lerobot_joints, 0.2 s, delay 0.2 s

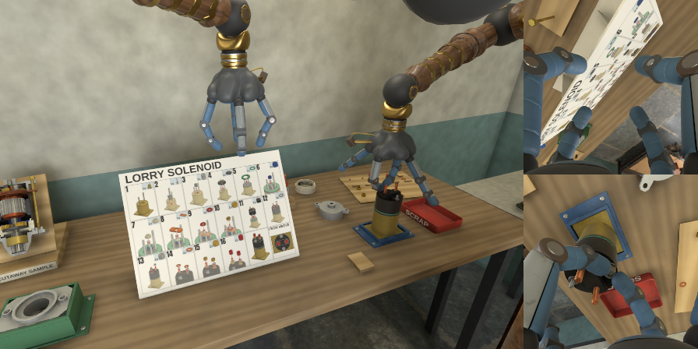R joints 28 84 -118 127 -112 71 -9, 437 -27 142, -1 1 -100, 38 -92 -1, 10, tips 0 -14 164, 145 0 158, 1 15 164, -141 0 162. L joints 78 98 -99 129 -90 78 -49, 504 385 319, 0 0 -100, -17 -99 0, 83, tips 0 51 179, 52 0 179, 0 -51 178, -52 0 179. Torso joints 457. Base. Camera -191 553 569, 86 -28 -43, -32 -95 -3
{"right_j1.pos": 28.2, "right_j2.pos": 83.9, "right_j3.pos": -117.8, "right_j4.pos": 126.7, "right_j5.pos": -112.4, "right_j6.pos": 71.2, "right_j7.pos": -8.9, "right_grip.pos": 5, "right_thumb_x.pos": 0.0, "right_thumb_y.pos": -13.8, "right_thumb_z.pos": 163.8, "right_index_x.pos": 145.4, "right_index_y.pos": -0.1, "right_index_z.pos": 158.2, "right_middle_x.pos": 0.6, "right_middle_y.pos": 15.4, "right_middle_z.pos": 163.7, "right_ring_x.pos": -140.9, "right_ring_y.pos": 0.3, "right_ring_z.pos": 162.1, "left_j1.pos": 78.3, "left_j2.pos": 97.7, "left_j3.pos": -98.9, "left_j4.pos": 129.4, "left_j5.pos": -89.9, "left_j6.pos": 78.3, "left_j7.pos": -49.0, "left_grip.pos": 43, "left_thumb_x.pos": 0.0, "left_thumb_y.pos": 51.4, "left_thumb_z.pos": 179.2, "left_index_x.pos": 51.7, "left_index_y.pos": 0.2, "left_index_z.pos": 178.8, "left_middle_x.pos": 0.2, "left_middle_y.pos": -51.3, "left_middle_z.pos": 178.4, "left_ring_x.pos": -51.6, "left_ring_y.pos": 0.3, "left_ring_z.pos": 179.0, "t1.pos": 456.8, "forward.pos": 0.0, "left.pos": 0.0, "turn_left.pos": 0.0}

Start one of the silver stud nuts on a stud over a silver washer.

{"right_j1.pos": 30.8, "right_j2.pos": 77.0, "right_j3.pos": -113.7, "right_j4.pos": 126.0, "right_j5.pos": -114.4, "right_j6.pos": 79.8, "right_j7.pos": 31.1, "right_grip.pos": 0, "right_thumb_x.pos": 0.0, "right_thumb_y.pos": -6.1, "right_thumb_z.pos": 157.3, "right_index_x.pos": 135.5, "right_index_y.pos": -0.1, "right_index_z.pos": 165.4, "right_middle_x.pos": -0.3, "right_middle_y.pos": 3.3, "right_middle_z.pos": 154.1, "right_ring_x.pos": -135.0, "right_ring_y.pos": 0.2, "right_ring_z.pos": 166.1, "left_j1.pos": 78.3, "left_j2.pos": 97.6, "left_j3.pos": -99.0, "left_j4.pos": 129.4, "left_j5.pos": -90.0, "left_j6.pos": 78.2, "left_j7.pos": -49.1, "left_grip.pos": 43, "left_thumb_x.pos": 0.0, "left_thumb_y.pos": 51.4, "left_thumb_z.pos": 179.3, "left_index_x.pos": 51.2, "left_index_y.pos": 0.2, "left_index_z.pos": 178.7, "left_middle_x.pos": 0.2, "left_middle_y.pos": -51.1, "left_middle_z.pos": 178.4, "left_ring_x.pos": -51.7, "left_ring_y.pos": 0.3, "left_ring_z.pos": 178.9, "t1.pos": 457.2, "forward.pos": 0.1, "left.pos": -0.2, "turn_left.pos": 0.0}
